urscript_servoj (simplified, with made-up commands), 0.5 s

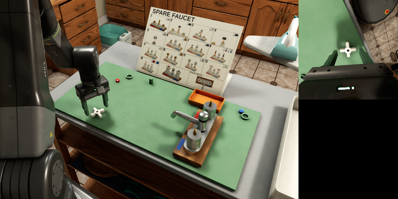R joints -36 44 101 0 35 147, 443 201 46, 0 0 -100, -94 35 0, 70. Torso joints 491. Base. Camera -39 -360 715, 63 41 -66, 55 -84 0
servoj([-0.6313, 0.7681, 1.7668, 0.0053, 0.6066, 2.5583])
rq_move(93)
set_torso([0.491])
set_base([0.000, 0.000, 0.0000])

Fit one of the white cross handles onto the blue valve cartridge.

servoj([-0.6297, 0.8001, 1.7673, 0.0055, 0.5740, 2.5562])
set_base([0.000, 0.000, 0.0001])
